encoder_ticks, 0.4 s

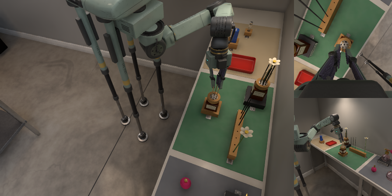R joints -66 99 57 124 69 98 157, 607 -18 168, 20 -17 -97, -66 -76 0, 14. Torso joints 617. Base. Camera 830 -571 868, -47 36 -81, 73 68 -12
1295,3172,2691,3459,2830,3162,3832,14,617,0,0,2048

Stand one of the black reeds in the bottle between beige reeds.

1302,3200,2667,3429,2802,3178,3807,14,617,0,0,2048
